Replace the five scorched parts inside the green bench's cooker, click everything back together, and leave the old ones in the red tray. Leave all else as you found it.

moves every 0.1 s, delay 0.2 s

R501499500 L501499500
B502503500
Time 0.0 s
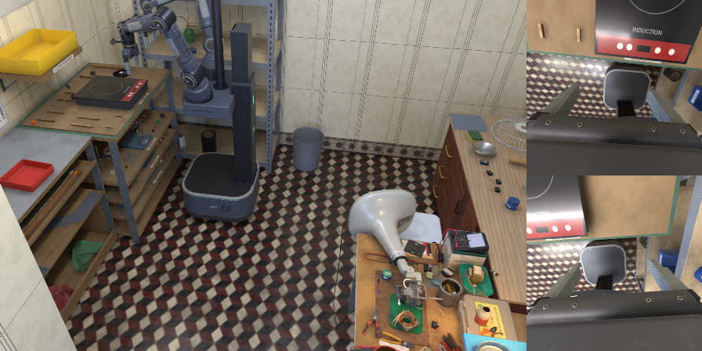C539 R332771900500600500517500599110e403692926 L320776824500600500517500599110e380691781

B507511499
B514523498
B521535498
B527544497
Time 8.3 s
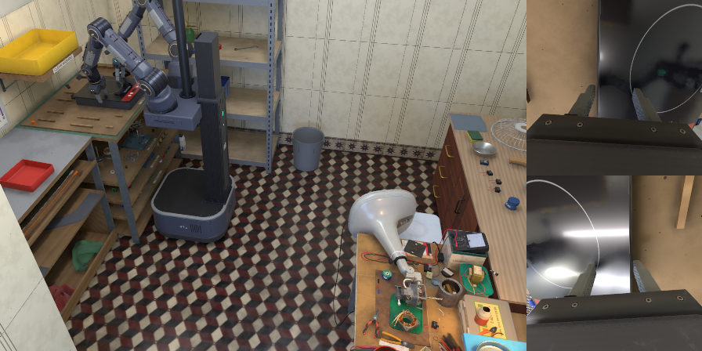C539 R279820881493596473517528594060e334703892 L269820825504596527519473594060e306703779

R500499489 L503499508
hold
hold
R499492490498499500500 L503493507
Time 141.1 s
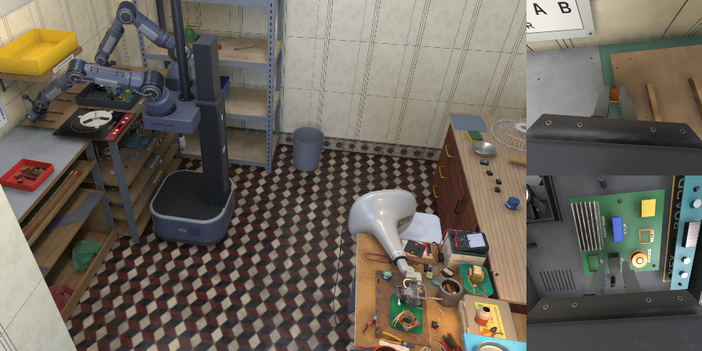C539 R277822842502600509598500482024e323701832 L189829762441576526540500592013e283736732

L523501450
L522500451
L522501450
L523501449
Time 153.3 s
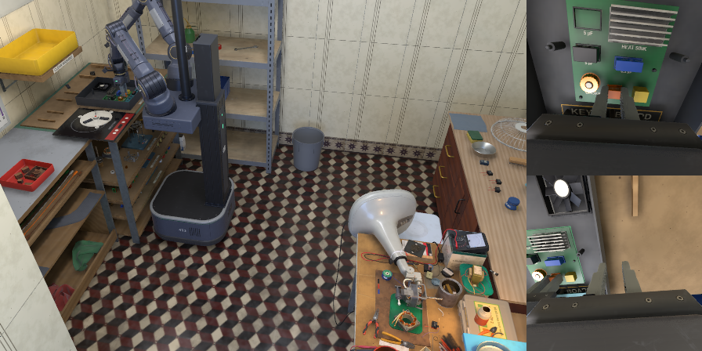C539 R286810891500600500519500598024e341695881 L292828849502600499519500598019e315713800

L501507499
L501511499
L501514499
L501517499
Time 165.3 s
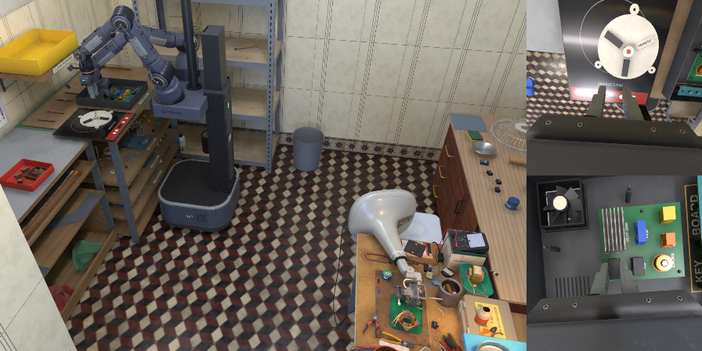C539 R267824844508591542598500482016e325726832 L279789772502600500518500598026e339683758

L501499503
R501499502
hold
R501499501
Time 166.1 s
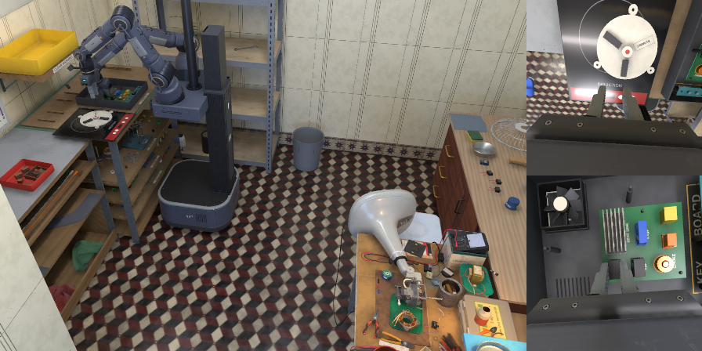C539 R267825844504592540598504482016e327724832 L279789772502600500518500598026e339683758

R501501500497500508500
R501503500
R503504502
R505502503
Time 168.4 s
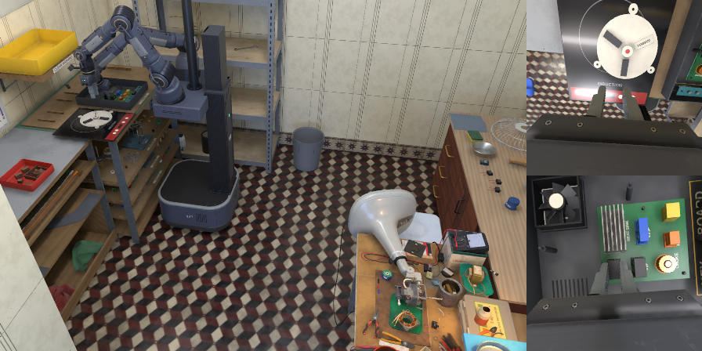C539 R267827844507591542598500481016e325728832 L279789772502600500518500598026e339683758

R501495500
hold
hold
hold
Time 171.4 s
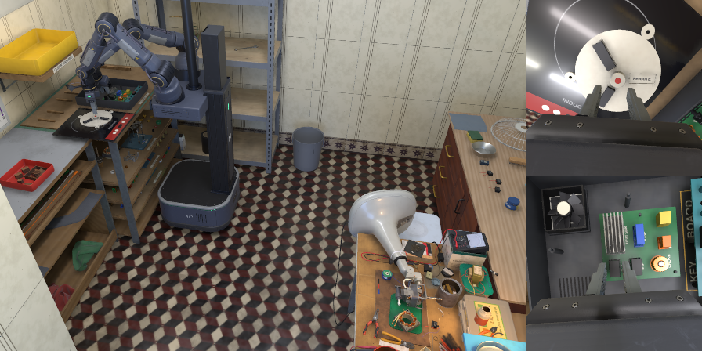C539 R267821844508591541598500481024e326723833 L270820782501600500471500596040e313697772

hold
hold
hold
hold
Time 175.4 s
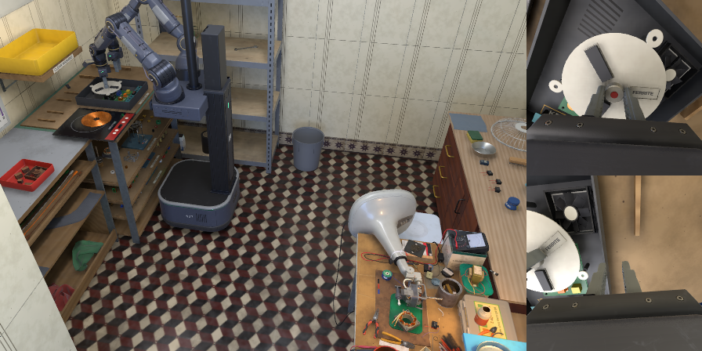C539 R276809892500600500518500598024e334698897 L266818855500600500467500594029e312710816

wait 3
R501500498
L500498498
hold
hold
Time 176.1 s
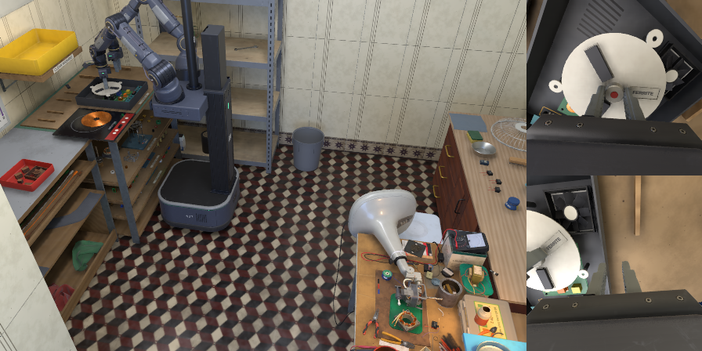C539 R276809891500600500519500598024e334698897 L266819854500600500467500594029e312710815

hold
L501504499
L501509499500501500500
L501512499
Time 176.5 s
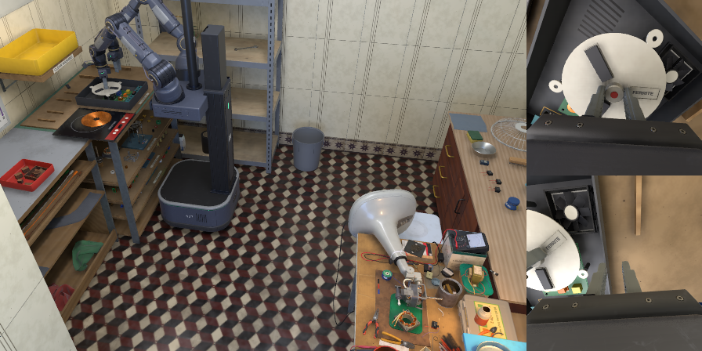C539 R276809891500600500519500598024e334698897 L265819854500600500467500594029e312710815

L501510499
L501506499
hold
hold
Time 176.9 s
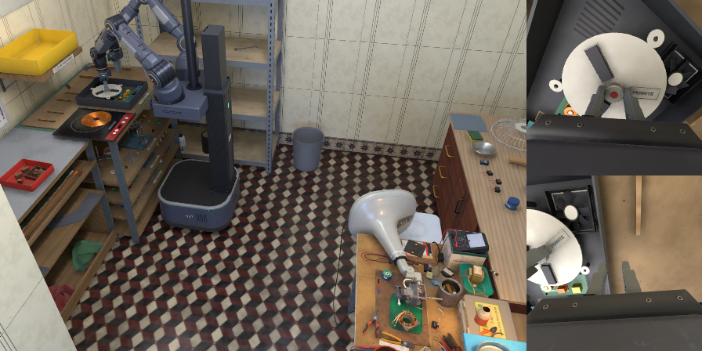C539 R276809891500600500519500598024e334698897 L265822854500600501467499594029e311712816

L501503498499500500512
hold
hold
hold
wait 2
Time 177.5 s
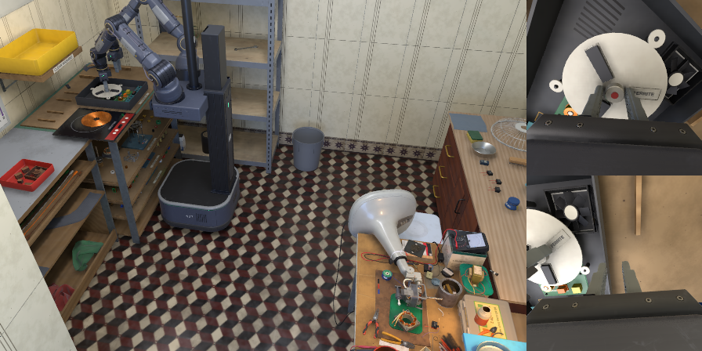C539 R276809891500600500519500598024e334698897 L266823854500600501467499594041e311712816

L499500501499501500500
L496495502500504502500
L491489503500509504500
L483490503500518508500
L474493504500525511500
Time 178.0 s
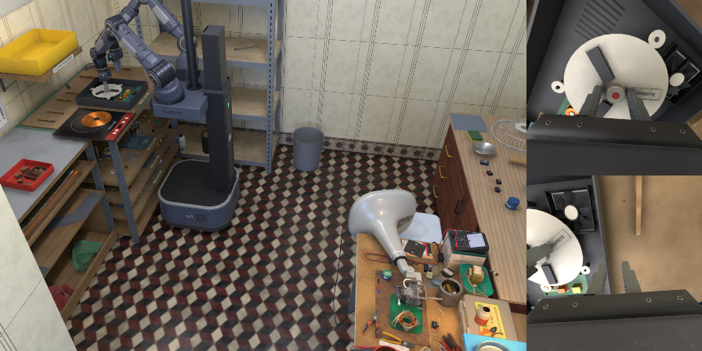C539 R276809891500600500519500598024e334698897 L264821854498600500473499596041e311712816

L471498504499528513500
L472500504499527513500
L481506504499519509500
R501499499 L490512502499511505500
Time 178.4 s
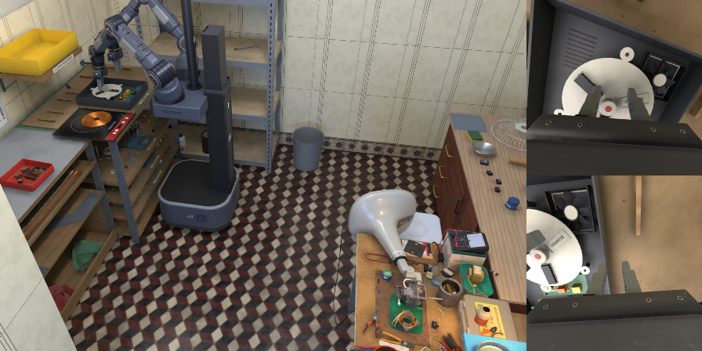C539 R276809891500600500519500598024e334698897 L254820856484599502505498600041e310713815

L497516500
L500514499
L500512499
L500511499
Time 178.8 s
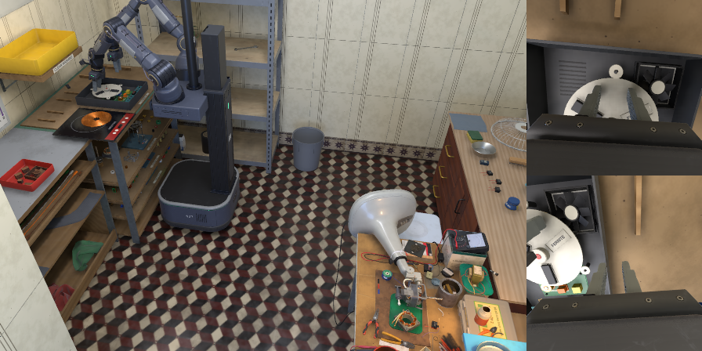C539 R276809891500600500519500598024e334698897 L250823857478597504519500598041e308715816

L500504498
L500496498
L501490498
L502485499
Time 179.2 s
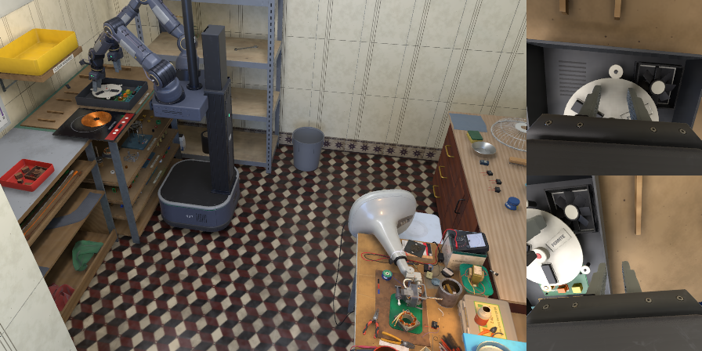C539 R276810891500600500519500598024e334699897 L250823857479598504519500598041e308715816

L502488500
hold
hold
hold
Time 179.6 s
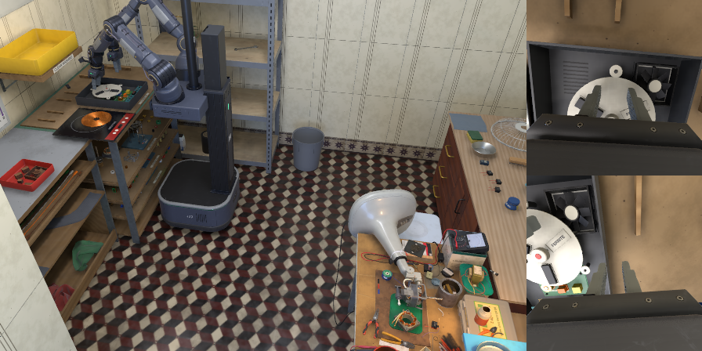C539 R276809891500600500519500598024e334698897 L250819857478597504519500598041e310713815

R482502498498496506540
R461504497496492512540
R446508497495490517540
R443511497495489519540
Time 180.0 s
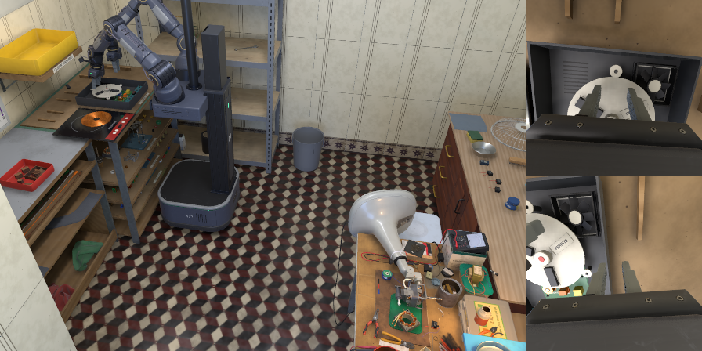C539 R269810891493600497513504599024e332701899 L250819857478597504519500598041e310713815

R442513497496489519540
R441514496496489520500
R441514496497489521500
R442514497498489521500
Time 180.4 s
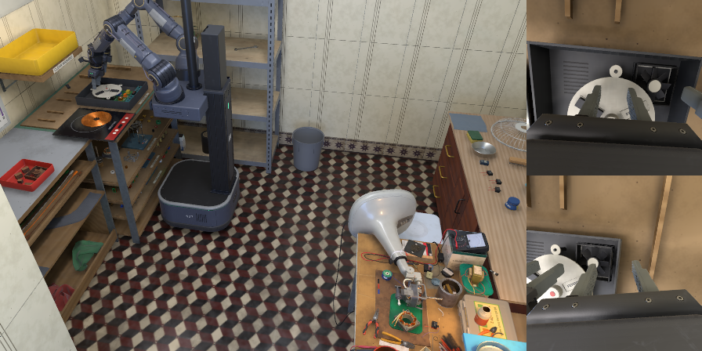C539 R245816890469594489496511599067e325712904 L250819857478597504519500598041e310713815

R441514497499490521500
R442513496499490521500
R442513496500491521500
R443512497500491521500
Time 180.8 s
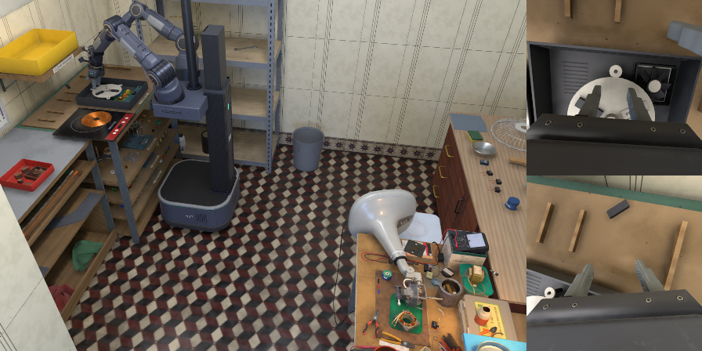C539 R221822889446582480479509597067e317730910 L250819857478597504519500598041e310713815

R450511497501493519500
R461509499501495516500
R478504498501497510500
R492501499
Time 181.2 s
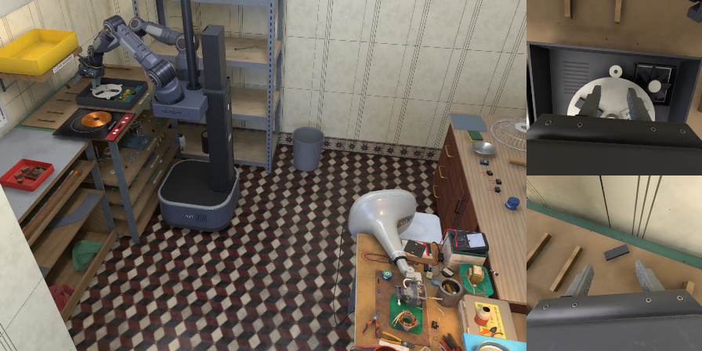C539 R199827888429565474467501594067e312753912 L250819857478598504519500598041e310713815

hold
hold
hold
hold
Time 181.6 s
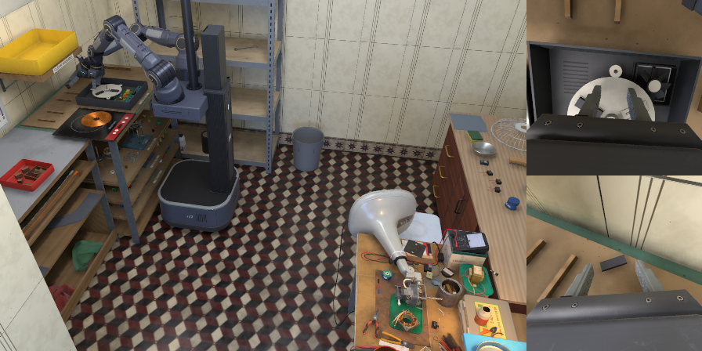C539 R198827889428564474466500594067e312757912 L250819857478598504519500598041e310713815

R495504496
R489509492499500500500
R487511491
R489509494
R494505497
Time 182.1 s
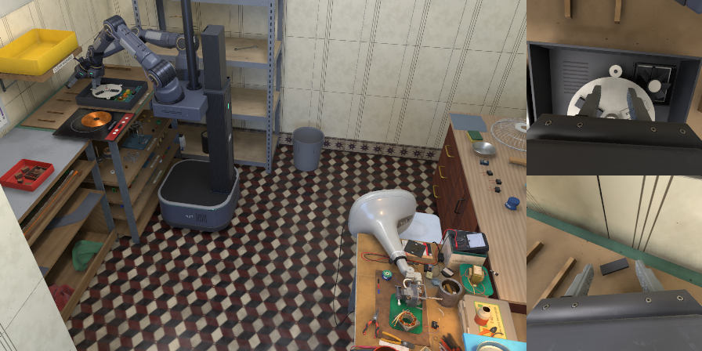C539 R194831886428564474466501594067e310763906 L250819857478598504519500598041e310713815

hold
hold
hold
hold
hold
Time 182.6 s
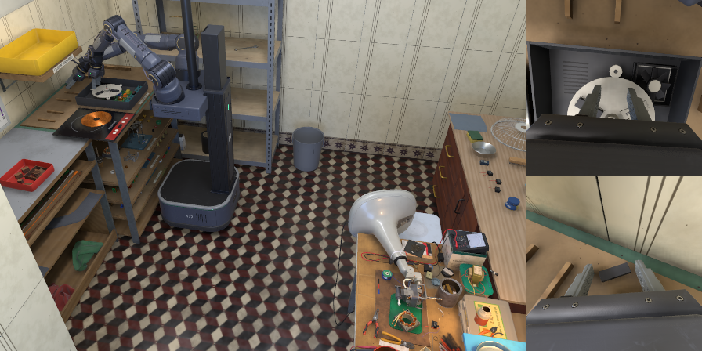C539 R193832886428564474466501594067e309767903 L250819857478598504519500598041e310713815

hold
R502498499
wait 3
R502499499500500500460
R502499499500500500460
R502499499500500500460
hold
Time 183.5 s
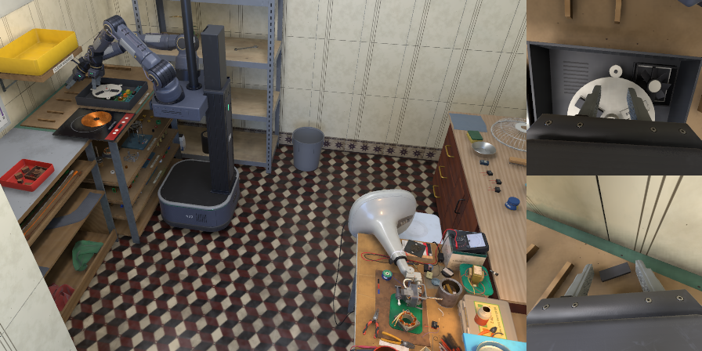C539 R193832886428564474466501594061e309767903 L250819857478598504519500598041e310713815

R501498499500500500460
R501498499500500500490
R504493499501498499490
R510485500503495497490
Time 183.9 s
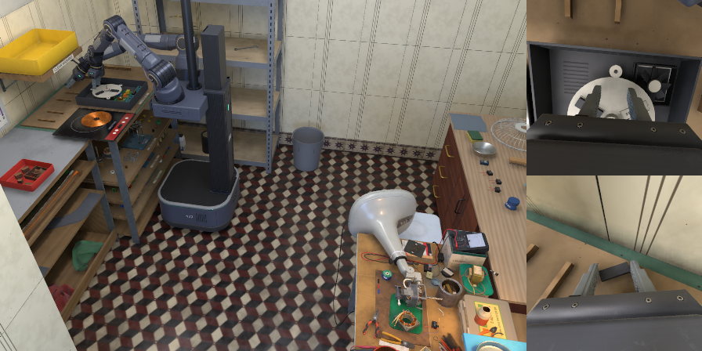C539 R193832886428564474466501594051e309767903 L250819857478598504519500598041e310713815

R521476503506489493500
R536472504509481489500
R546472506511475486500
R550472506510472485500
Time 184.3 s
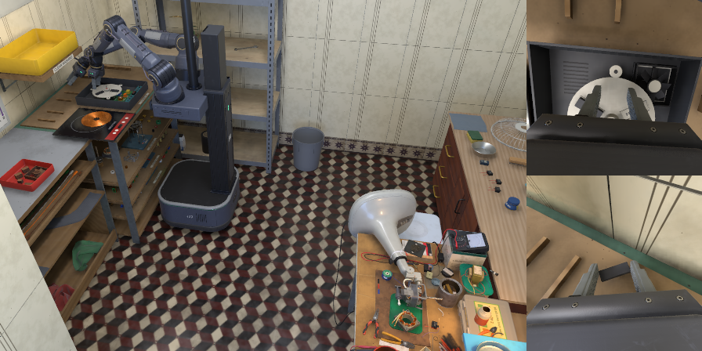C539 R201824887438572469453498588051e311756909 L250819857478598504519500598041e310713815

R552476506507470485500
R555481506504468486500
R559488507501467486500e507499513
R561493507499467487500
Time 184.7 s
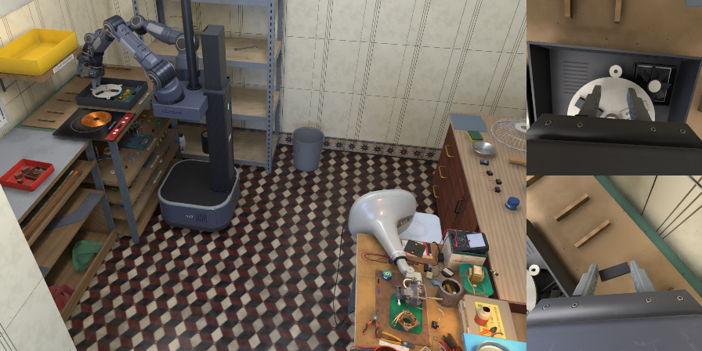C539 R221815889469585458422502562051e315745915 L250819857478598504519500598041e310713815

R562498508496467488500
R563499508494467489500
R563498508491468490500
R562496507488469490500
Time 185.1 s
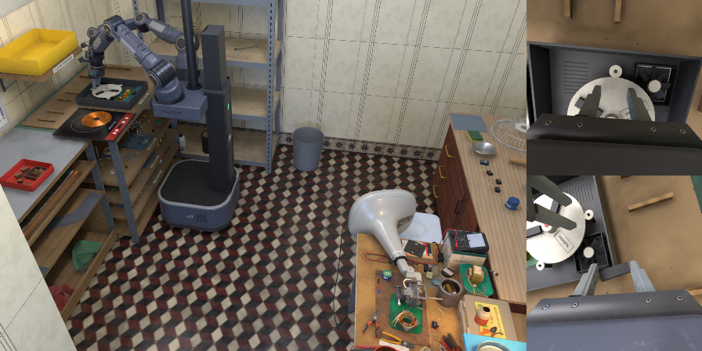C539 R245813893504586449404518521051e319745922 L250819857478598504519500598041e310713815

R562499508485469492500
R560505508483470495500
R558514508482472500500
R554525508482473506500
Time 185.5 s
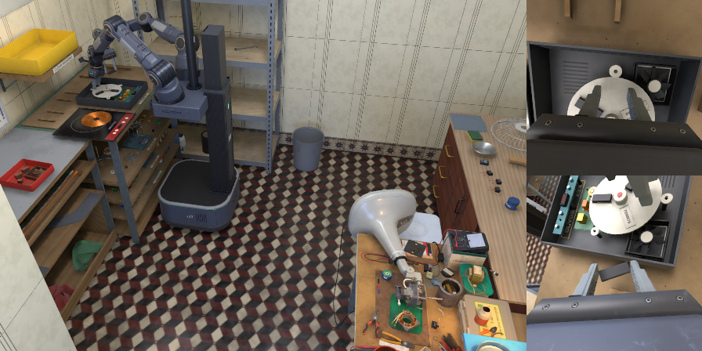C539 R272814897539571442408526470051e324748929 L250819857478598504519500598041e310713815

R547531507484476510500
R539531506486481511500e518521521
R528527504490487508500
R516523502494493505500
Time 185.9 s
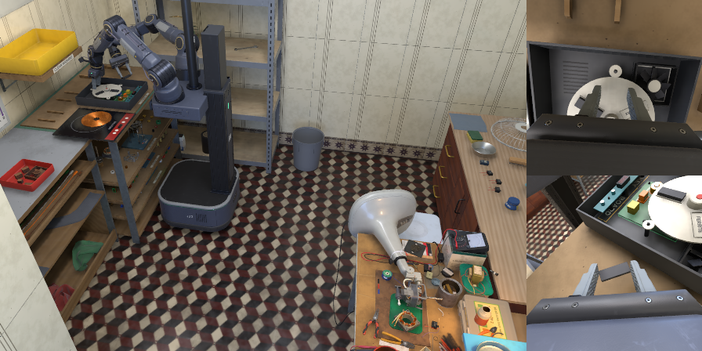C539 R289825899548565441419507442051e332754938 L250819857478598504519500598041e310713815

R506514500498497502500
R502507499
hold
hold
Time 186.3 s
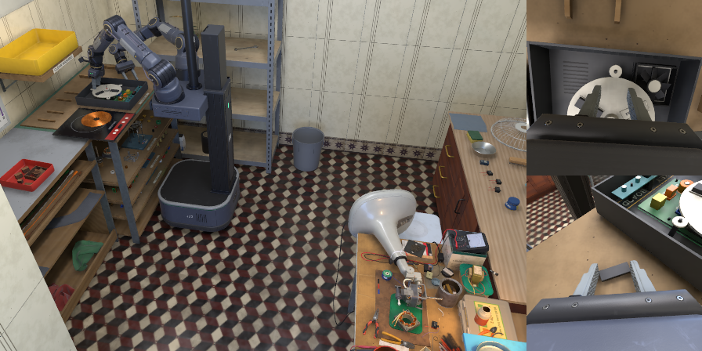C539 R293832900549564441423500436050e334759940 L250819857478598504519500598041e310713815

R500499499500500500517
hold
hold
hold
hold
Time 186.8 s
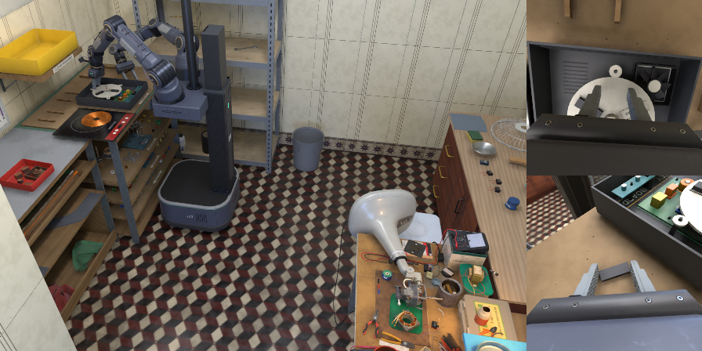C539 R292832900550564441423500436054e333759940 L250819857478598504519500598041e310713815

hold
R501496499
R501492499
R501490499
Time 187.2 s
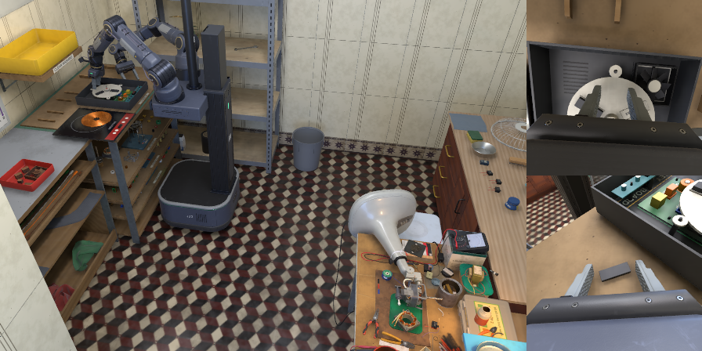C539 R293832900550564441423500436067e333759940 L250819857478598504519500598041e310713815

hold
hold
hold
hold
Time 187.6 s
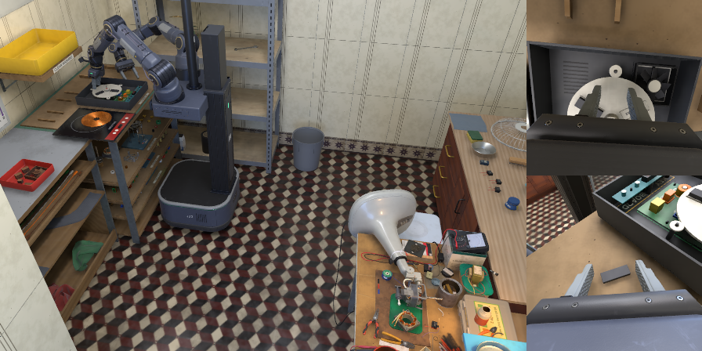C539 R293829900549564441423500436067e334757940 L250819857478598504519500598041e310713815

hold
hold
R500500498
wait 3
R501498499507505499465
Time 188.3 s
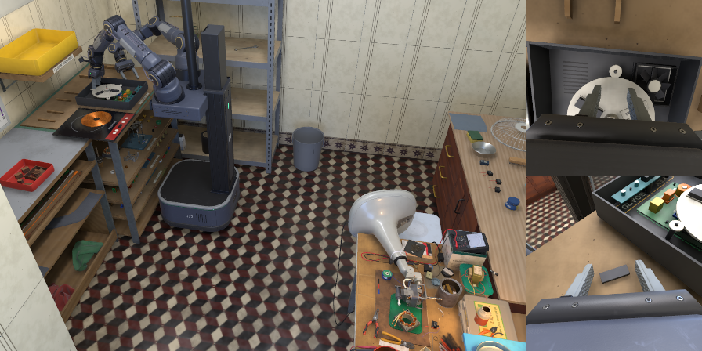C539 R292830900550564441423500436067e334757940 L250819857478598504519500598041e310713815

R501497499514510499500
R501496499520514498500
R500496500522517498500
R500497499523519499500
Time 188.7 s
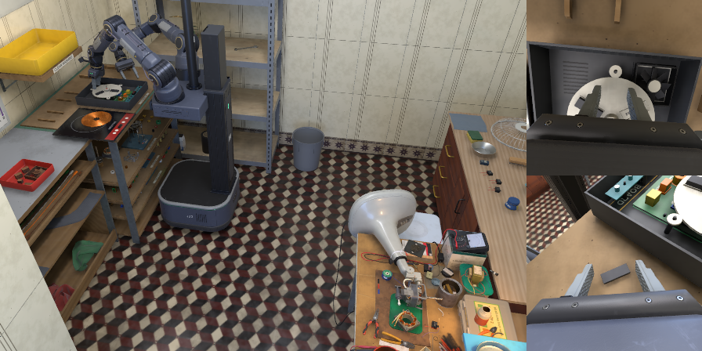C539 R292829900544572446416512446058e335750941 L250819857478598504519500598041e310713815

R500498500523521500500
R500499500522521501500
R500499500521522501500
R500500500521523502500
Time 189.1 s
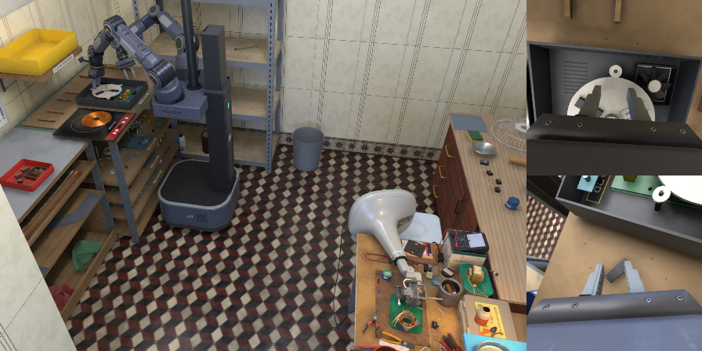C539 R292828900532587461406525478032e338736939 L250819857478598504519500598041e310713815

R500500500520524504500
R500500499518525505500e502472485
R500499500517525506500
R499499500516525507500
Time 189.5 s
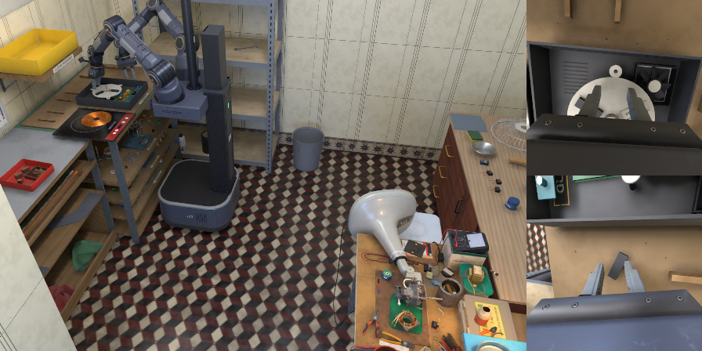C539 R292829900517596479404521518032e339723934 L250819857478598504519500598041e310713815

R499499500515524508500
R500499500512521507500
R500499500508515506500
R501499499505509503500
